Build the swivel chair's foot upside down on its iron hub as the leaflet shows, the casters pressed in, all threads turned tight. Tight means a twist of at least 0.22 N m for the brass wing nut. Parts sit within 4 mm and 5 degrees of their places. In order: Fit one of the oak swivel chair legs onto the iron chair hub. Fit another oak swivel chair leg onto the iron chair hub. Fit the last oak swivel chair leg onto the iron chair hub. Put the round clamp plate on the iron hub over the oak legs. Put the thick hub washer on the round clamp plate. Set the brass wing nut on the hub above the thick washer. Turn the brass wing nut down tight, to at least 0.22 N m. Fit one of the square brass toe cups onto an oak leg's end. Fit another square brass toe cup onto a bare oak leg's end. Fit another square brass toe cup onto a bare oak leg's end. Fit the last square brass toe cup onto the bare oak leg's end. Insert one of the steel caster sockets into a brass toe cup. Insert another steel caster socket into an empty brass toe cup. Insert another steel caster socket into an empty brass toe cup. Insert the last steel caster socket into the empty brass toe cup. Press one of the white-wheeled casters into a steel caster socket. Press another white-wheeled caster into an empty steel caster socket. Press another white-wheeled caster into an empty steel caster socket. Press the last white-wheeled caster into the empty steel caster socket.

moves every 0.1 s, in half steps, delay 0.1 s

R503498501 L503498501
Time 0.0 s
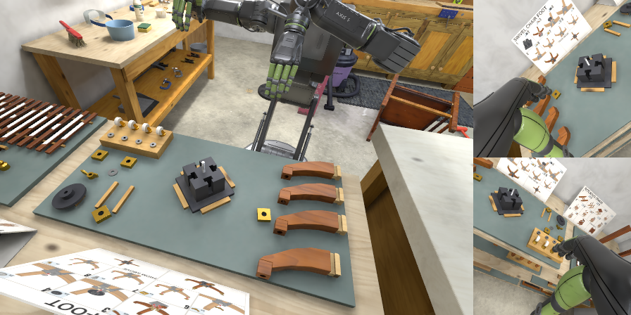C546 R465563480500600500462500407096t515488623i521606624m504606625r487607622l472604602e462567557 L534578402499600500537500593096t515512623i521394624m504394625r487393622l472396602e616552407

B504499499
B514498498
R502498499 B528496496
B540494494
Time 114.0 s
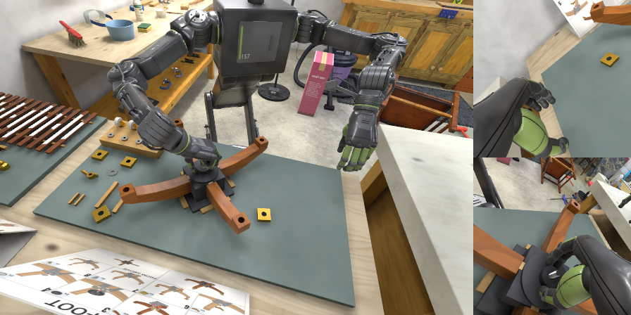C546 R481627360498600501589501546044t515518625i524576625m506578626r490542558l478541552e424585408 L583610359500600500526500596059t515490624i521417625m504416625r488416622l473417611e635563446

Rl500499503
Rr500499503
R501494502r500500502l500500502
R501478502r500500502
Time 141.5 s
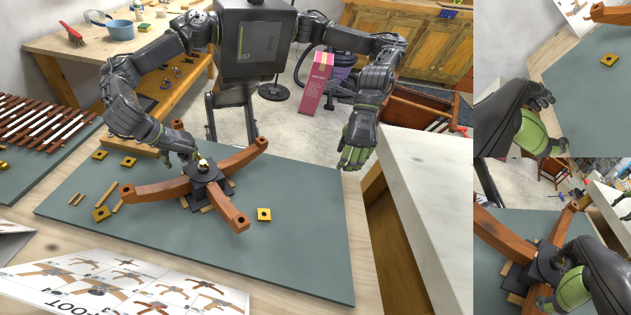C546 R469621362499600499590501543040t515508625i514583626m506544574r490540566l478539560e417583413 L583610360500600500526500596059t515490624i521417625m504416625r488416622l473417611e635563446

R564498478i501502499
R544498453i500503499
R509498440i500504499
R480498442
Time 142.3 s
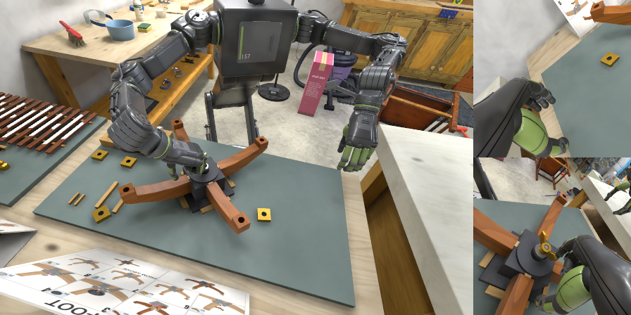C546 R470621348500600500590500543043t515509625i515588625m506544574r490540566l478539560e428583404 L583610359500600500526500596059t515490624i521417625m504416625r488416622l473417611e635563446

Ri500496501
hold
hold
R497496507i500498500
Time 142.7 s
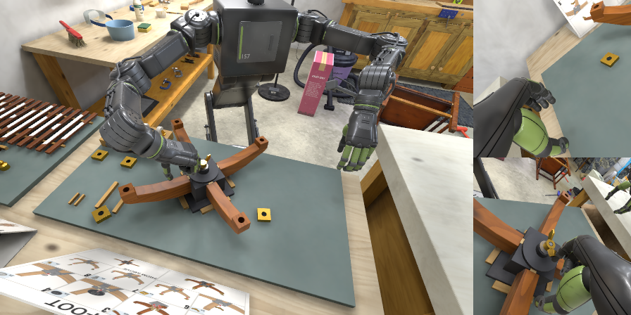C546 R470621348500600500590500543041t515508625i515585625m506544574r490540566l478539560e428583404 L583610359500600500526500597059t515490624i521417625m504416625r488416622l473417611e635563446

R484498527
R473498550
R490498566i501499500
R517498567i502500500e459500536
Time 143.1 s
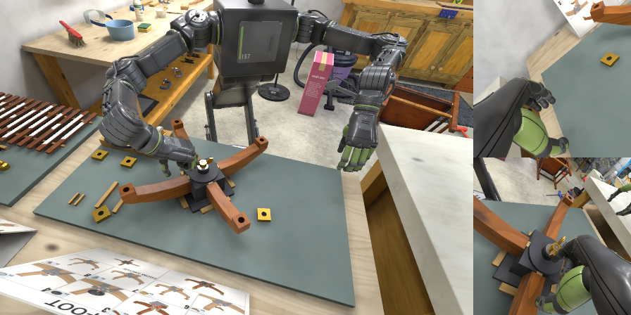C546 R466621355499600500590501543040t515509625i514584625m506544574r490540566l478539560e419584411 L583610359500600500526500596059t515490624i521417625m504416625r488416622l473417611e635563446

R548498545e488500510
R566498517i501503500
R565498480
R545498452i500504500
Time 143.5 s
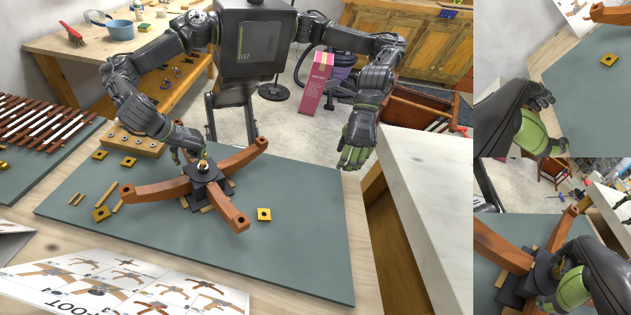C546 R476621362499600500590501543040t515509625i516583625m506544574r490540566l478539560e421585410 L583610360500600500526500597059t515490624i521417625m504416625r488416622l473417611e635564446

R513498439
R480498442
R452498462i499500500
R436496489
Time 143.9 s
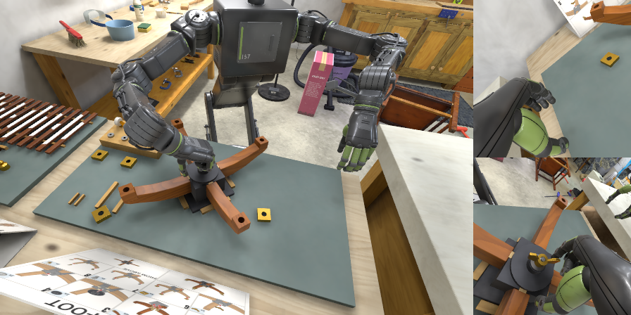C546 R477621350500600500590500543042t515509625i516588625m506544574r490540566l478539560e430583403 L584610359500600500526500596059t515490624i521417625m504416625r488416622l473417611e635563446

R438496523i499497500
R455498552i499496500
R488498567i500495501
R520498565e462500534
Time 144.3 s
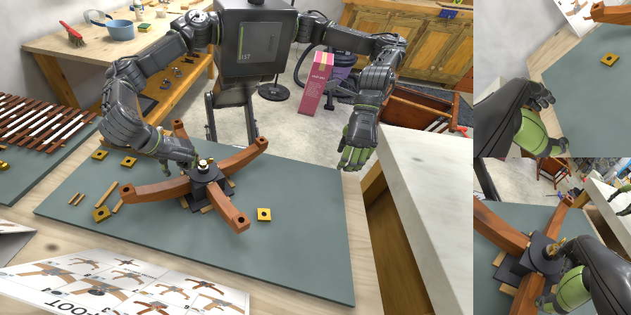C546 R466621355500600500590501543042t515508625i514586625m506544574r490540566l478539560e419584411 L583610359500600500526500596059t515490624i521417625m504416625r488416622l473417611e635563446

R551500543e493502507
R566500515i501501500e521508484
R564500481i501502499e544510465
R545498452e556502455
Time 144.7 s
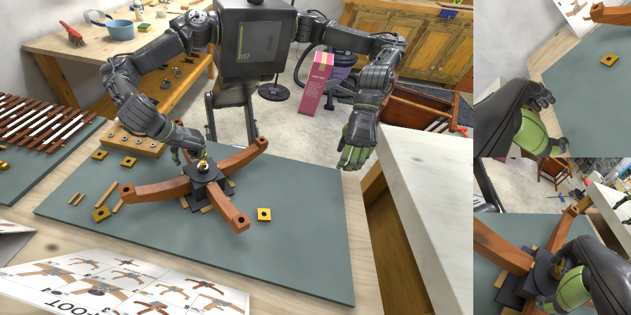C546 R476621362499600500590501543040t515509625i515582626m506544574r490540566l478539560e421585410 L583610360500600500526500596059t515490624i521417625m504416625r488416622l473417611e635563446

R512498440i500503499
R480496442i499503500
R452496462
R436498489
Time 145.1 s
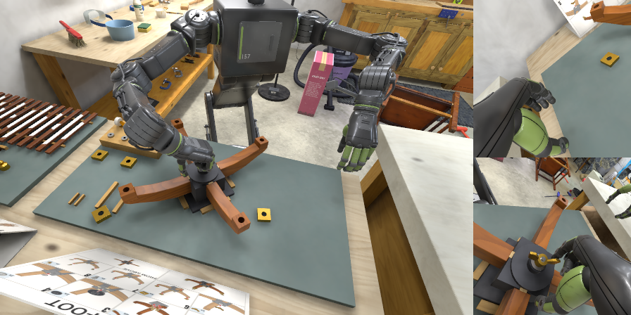C546 R477621350500600500590500543042t515509625i515588625m506544574r490540566l478539560e429583404 L584610359500600500526500596059t515490624i521417625m504416625r488416622l473417611e635563446

R440498524i500497500
R457498551i500496500
R488498567i501496500
R520498565i501497500
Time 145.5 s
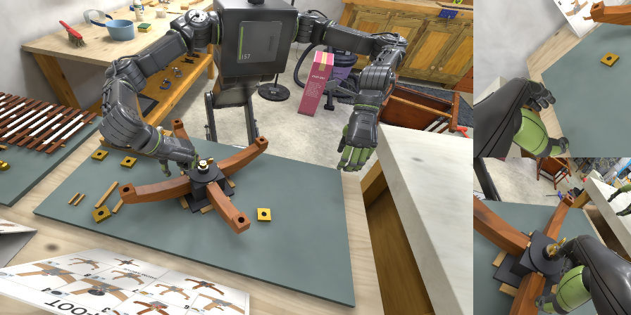C546 R466621355500600500590501543041t515508625i514586625m506544574r490540566l478539560e419583411 L583610359500600500526500596059t515490624i521417625m504416625r488416622l473417611e635563446

R551498543
R566498515i501501500
R561500485
R543500463i500505500e546500461
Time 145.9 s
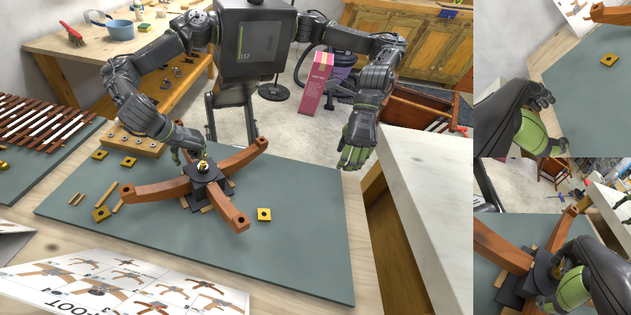C546 R476621362500600500590501543039t515508625i516581625m506544574r490540566l478539560e421585410 L583610360500600500526500596059t515490624i521417625m504416625r488416622l473417611e635563446

R520498454e542494466
R502496451i498506500e538492471
R486496456i497504500
R476498466
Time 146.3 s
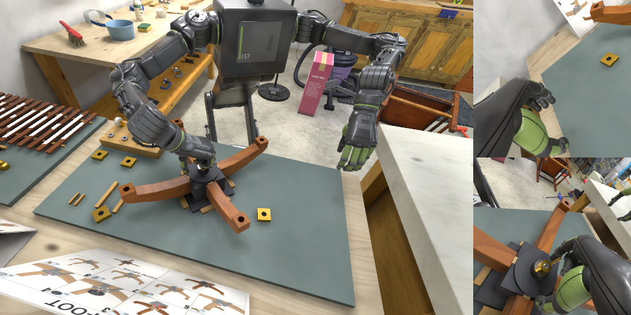C546 R479621353500600500590500544043t515509625i517590625m506544574r490540566l478539560e429584404 L583610360500600500526500596059t515490624i521417625m504416625r488416622l473417611e635563446

R470498479i497495500
R471496488i497491501
R479496492i497486501
R485496495i498481502
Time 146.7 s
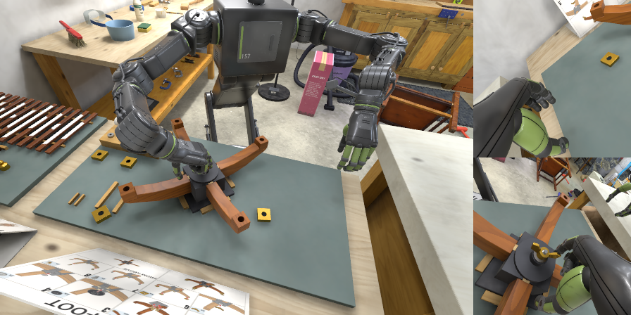C546 R475621350500600500590500544048t515508625i515600624m506544574r490540566l478539560e430583404 L584610360500600500526500597059t515490624i521417625m504416625r488416622l473417611e635563446

Ri498478502
Ri499475501
Ri500473501
R487498494i500471500
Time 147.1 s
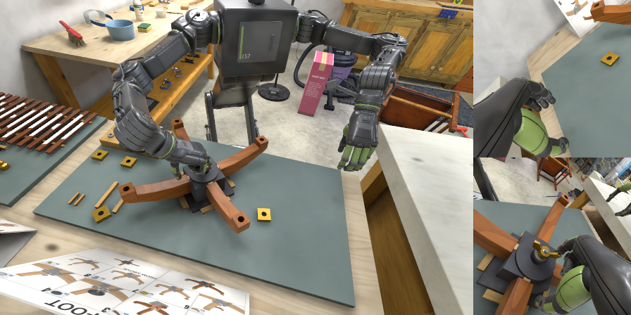C546 R475621350500600500590500544047t515508625i514598624m506544574r490540566l478539560e429583404 L584610360500600500526501597059t515490624i521417625m504416625r488416622l473417611e635563446

R480498494i501469499
R474498493i501468499
R474498493i502465498
Ri503463498
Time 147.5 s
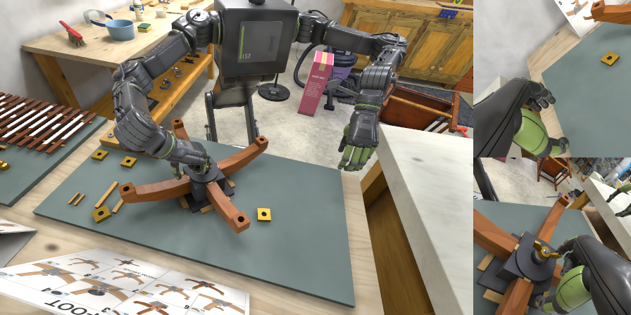C546 R475621350500600500590500545047t515508625i513598624m506544574r490540566l478539560e429583404 L584610360500600500526501597059t515490624i521417625m504416625r488416622l473417611e635563446

Ri503460497
Ri503459497
Ri503458496
Ri504457496
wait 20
R491494496
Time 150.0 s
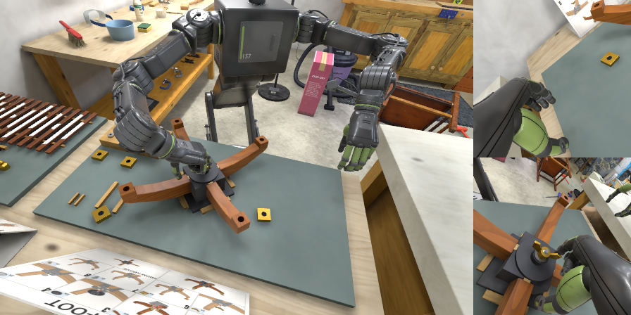C546 R475621350500600500590500544047t515508625i514597624m506544574r490540566l478539560e429584404 L584610360500600500526501597059t515490624i521417625m504416625r488416622l473417611e635563446

R506490498
R503480498
R492468495
R486462492
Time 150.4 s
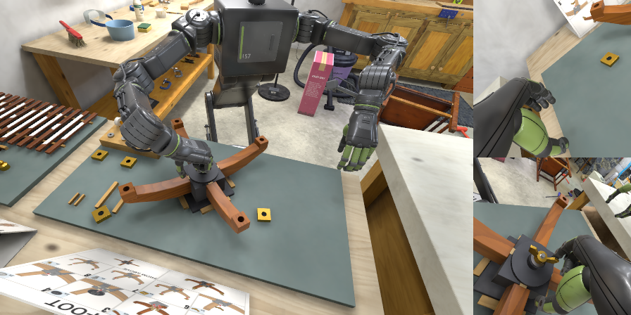C546 R478620351499600500590501544041t515508625i515585626m506544574r490540566l478539560e430583403 L584610360500600500526500596059t515490624i521417625m504416625r488416622l473417611e635563446

R484462494
R485466495i502478496
R496470500i498516503
R501470502i498526505
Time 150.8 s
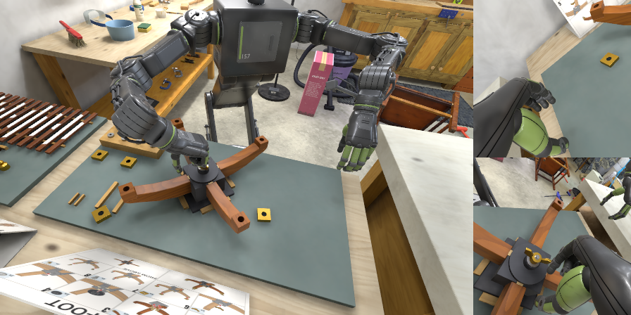C546 R476613350500600500590500543027t515509625i517557621m506544574r490540566l478539560e429580403 L583610359500600500526500596059t515490624i521417625m504416625r488416622l473417611e635563446

R502472503i498523503
R502482503i499512500
hold
Ri500502500
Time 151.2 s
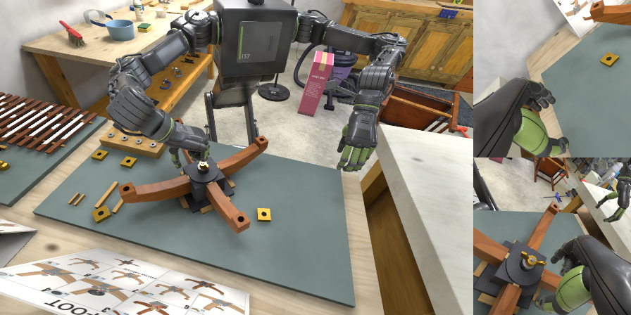C546 R476609350500600500590500543041t515509625i515584625m506544574r490540566l478539560e430579402 L583610360500600500526500596059t515490624i521417625m504416625r488416622l473417611e635563446

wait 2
Rt500498500i501503501m500499504
Rt500491501i503510501m499505523
Rt500485500i506515500m499525543
Rt500483498i507516498m500549543
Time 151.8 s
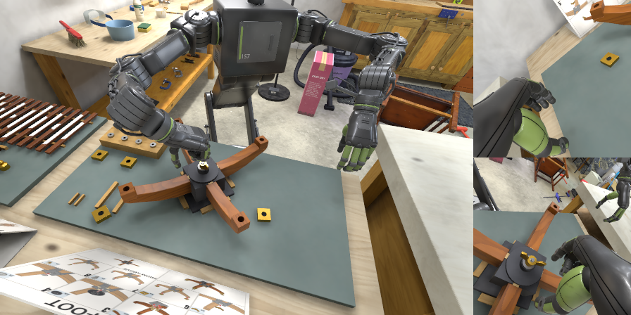C546 R476609350500600500590500543051t515503626i517593627m505545590r490540566l478539560e430579402 L583610359500600500526500596059t515490624i521417625m504416625r488416622l473417611e635563446

Ri506510498m501551527
Rt500494498m501536507
Rm501520500
hold
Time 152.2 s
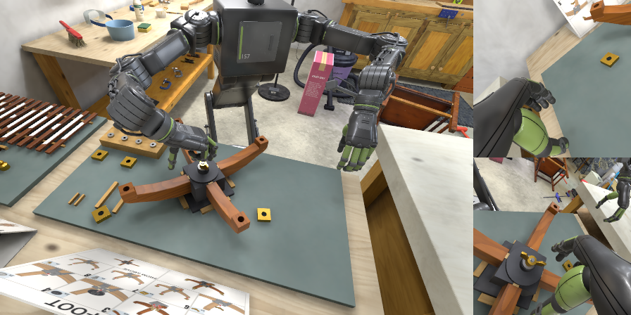C546 R476609350500600500590500543096t515489623i524605625m506600625r490540566l478539560e430579402 L583610359500600500526500596059t515490624i521417625m504416625r488416622l473417611e635563446

hold
R476498515500508500500t500515502i500490501m500488500
R448498531500516500500t500517502i500488501
R419496544500524500500t500515501i500488500m500488500e418494562
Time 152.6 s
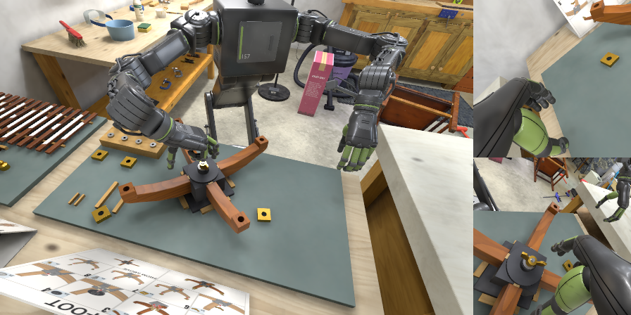C546 R473609351500600500592500539089t515496624i524599626m506599625r490540566l478539560e424580406 L584610359500600500526500596059t515490624i521417625m504416625r488416622l473417611e635563446

R406496553500528500500t500511500i500490500m500488500e410488579
R400498554500532500500t500504500i500489500m500488500e412480589
R403498552500532500500t500506500i500496500m500495500e424470589
R403498552502530499500i500496500m500496500
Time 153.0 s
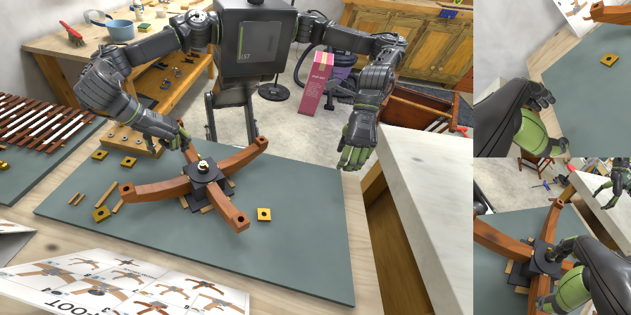C546 R452609362500600499598501519061t515508625i524585626m506584625r490540566l478539560e405575425 L583610360500600500526500596059t515490624i521417625m504416625r488416622l473417611e635563446

R404502554502530499500t500503500i500497500
R407518552500530500500t500503500i500498500m500497500
R411536550500528500500t501520497i499490499m500489498r500501498l501501498
R421558543500524500500t501508499i500496499m500495499r500500499l500500499
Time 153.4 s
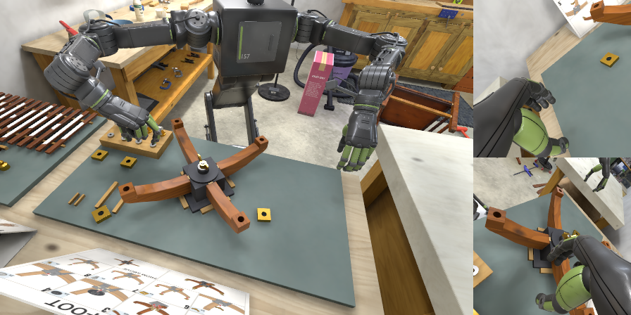C546 R432612373500600499600500496054t515513625i524582626m506581625r490540566l478539560e394563445 L583610360500600500526500596059t515490624i521417625m504416625r488416622l473417611e635563446

R433574536501522502500t500496500i500501500m500502500r500500501l501500500
R444588531501520502500r500500501l500500501
R451590527500516500500
R458576524500512500500
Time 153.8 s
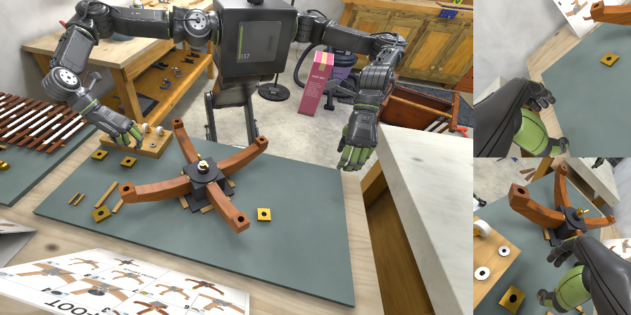C546 R417629380500600500598500481051t515514624i524581625m506581625r490540566l479539559e393557451 L583610359500600500526500597059t515490624i521417625m504416625r488416622l473417611e635563446

R470556519500510500500
R484530512t500499500
hold
hold
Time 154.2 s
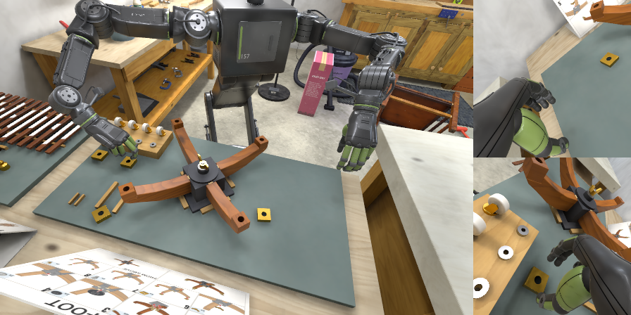C546 R411640383500600500597500475053t515513624i524581625m506581625r490540566l479539559e393558451 L583610359500600500526500596059t515490624i521417625m504416625r488416622l473417611e635563446

hold
hold
hold
R504498502
hold
